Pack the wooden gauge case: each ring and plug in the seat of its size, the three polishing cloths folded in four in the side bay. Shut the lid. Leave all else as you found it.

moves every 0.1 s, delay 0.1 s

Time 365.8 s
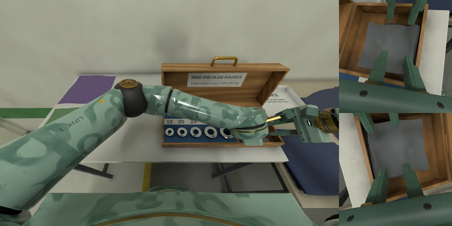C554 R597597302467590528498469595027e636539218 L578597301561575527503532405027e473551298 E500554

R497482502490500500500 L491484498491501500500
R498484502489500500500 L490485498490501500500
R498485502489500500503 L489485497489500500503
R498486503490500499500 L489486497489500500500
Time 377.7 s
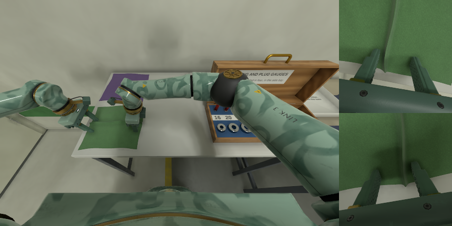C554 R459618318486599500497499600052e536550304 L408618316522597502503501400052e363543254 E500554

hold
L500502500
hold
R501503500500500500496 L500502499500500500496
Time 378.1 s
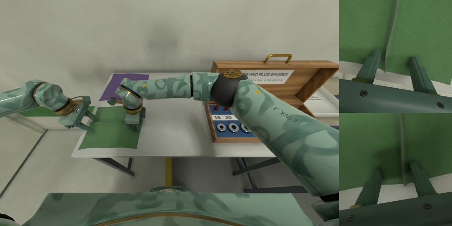C554 R459618318486599500497499600048e536550304 L408618316522597501503500400049e364543255 E500554

hold
R500502500500500499497 L500503499500500500497
hold
hold
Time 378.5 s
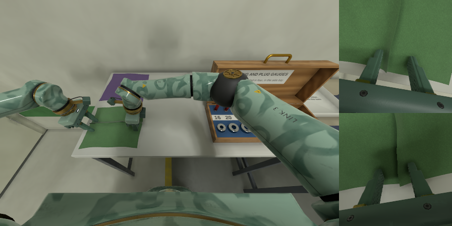C554 R459618318486599500497499600042e535549304 L408618316522597502503501400042e363543254 E500554

L500502500
R500503500500500500496 L500502500499500500496
hold
R501502500500500500496 L500503499500500500496
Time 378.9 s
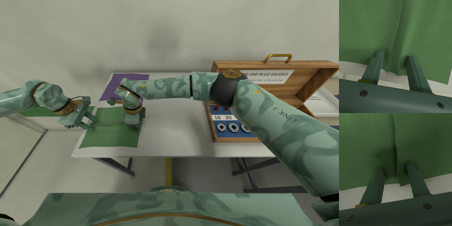C554 R459618318486599500497499600038e535549304 L408618316522597501503500400038e364543255 E500554

hold
L500502499
R500503501
R500503501500500500496 L500503499499500500496
hold
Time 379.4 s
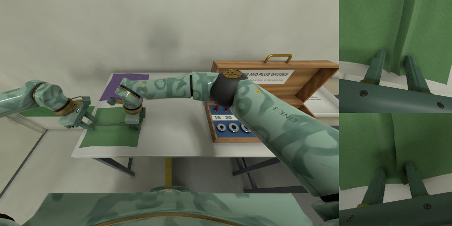C554 R459618318486599500497499600031e536549304 L408618316522597501503501400031e364543254 E500554

R501502500500500500497 L500503500500500500497
hold
R500503500 L500502499
hold
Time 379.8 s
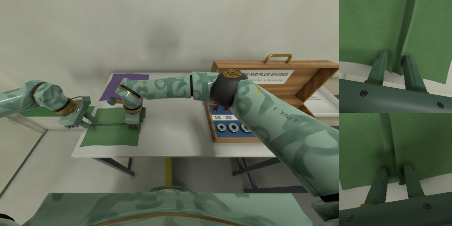C554 R459618318486599500496499600028e536550304 L408618316522597501503501400028e364543254 E500554

R500503500500500500496 L500503499499500500496
R500502500
R500502500500500500496 L500502500500500500496
hold
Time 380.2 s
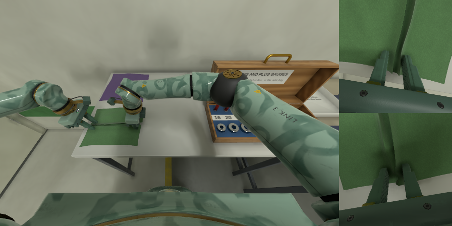C554 R459618318486599500496499600021e536549304 L408618316522597501503501400021e364543254 E500554

R501503500 L500503499
hold
R500502500500500500496 L500502499499500500496
hold
R500503500500501500496 L500503500500500500496
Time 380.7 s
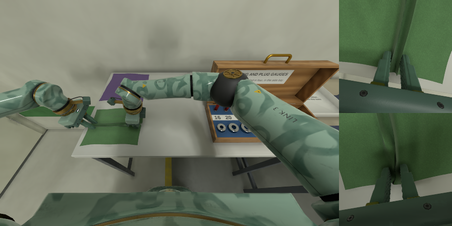C554 R459618318486599500496499600017e536549304 L408618316522597501503500400017e364543254 E500554

hold
hold
hold
R501502500499500500496 L500502500499500500496
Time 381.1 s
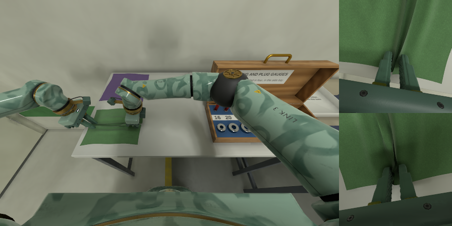C554 R459618318486599501497499600013e536550304 L408618316522597501503501400014e364543254 E500554

hold
R500503501500500500497 L500502500500500500497
hold
R501502500500500499503 L499503499500500500497
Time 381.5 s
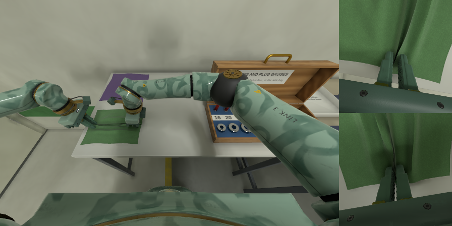C554 R459618318486599500497499600005e536550304 L408618316523597501503500400011e364543255 E500554

hold
R500503500500500500497 L500502499500500500497
hold
L499503500
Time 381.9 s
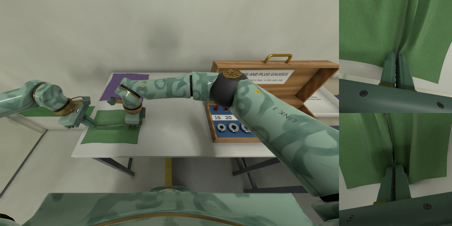C554 R459618318486599500497499600004e536550304 L408618316523597502503501400004e363543254 E500554

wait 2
R501502500500500500505 L499502500499500501505
R501503500
L499503500500500500500
hold
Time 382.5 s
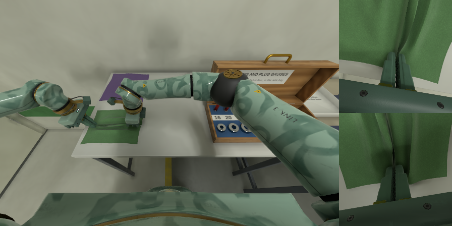C554 R459618318485599500497499600004e536550304 L408618316522597501503500400004e364543255 E500554

hold
R501503500500500499510 L499503499500500501510
R501502500500500499507 L499502499500500501507
R501502499499500500507 L500502499500500500507
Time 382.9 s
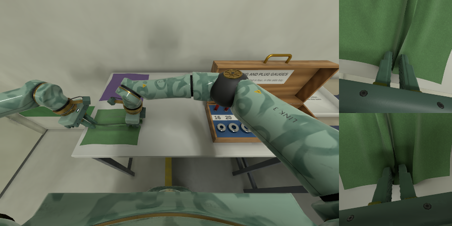C554 R459618318486599500497499600013e536549304 L408618316522597501503501400013e363543254 E500554

hold
R500502500500500500500
R500502500
R500502500500500499511 L499502500499500500511
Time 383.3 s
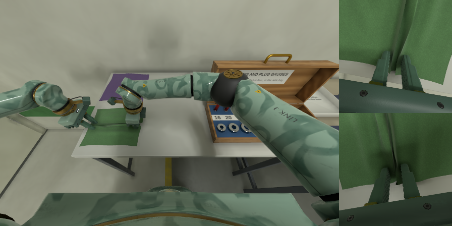C554 R459618318486599500497500600020e536550304 L408618316523597502503501400021e363543254 E500554

hold
R500502500500500500510 L500501500500500500510
hold
R501501500500500500511 L500502500500500500510
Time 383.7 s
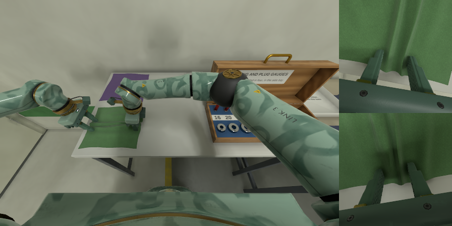C554 R459618318486599500497500600041e536549304 L408618316523597501503501400041e364543254 E500554

hold
R500502500500500500510 L500502499500500500511
R500502500
R500502500500500500511 L500501499499500500510
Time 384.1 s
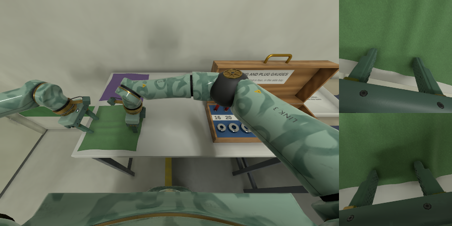C554 R459618318486599500496499600062e536549304 L408618316523597502503501400062e364543254 E500554

hold
L500502500
R500501500
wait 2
R500497500 L500498499
